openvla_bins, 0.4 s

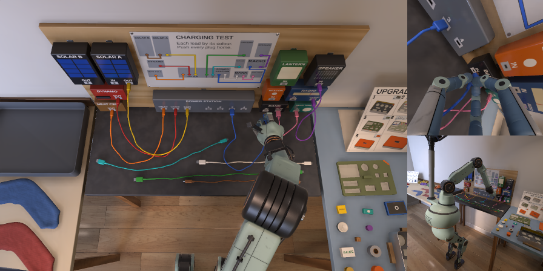R 235 -63 1082, 2 -56 83, 88 -38 -28, 4, tips 0 -14 146, 2 1 140, -11 8 146. Base. Camera 1877, 1 -35 -94

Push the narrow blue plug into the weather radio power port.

183 111 96 131 126 125 0 128 128 128 129 128 129 127 127 128 128 128 128
